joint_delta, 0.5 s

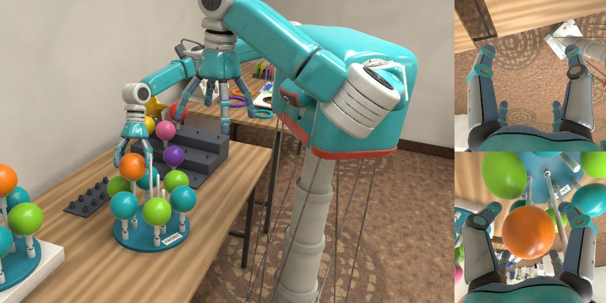R joints 68 29 -72 55 -86 60 89, 582 -109 996, 7 38 -92, -57 77 27, 112, tips 0 -63 123, 62 0 123, 0 62 123, -62 0 123. L joints 78 69 -43 98 -79 116 -41, 439 331 1323, 0 0 -100, 0 -100 0, 126, tips 0 73 123, 73 0 123, 0 -73 123, -73 0 123. Torso joints 628. Base. Camera 622 1058 1602, -25 -87 -43, -97 25 7

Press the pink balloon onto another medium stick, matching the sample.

R511611523619538566448501t500500500i500500500m500500500r500500500 L500500500499500500499500 B500500500
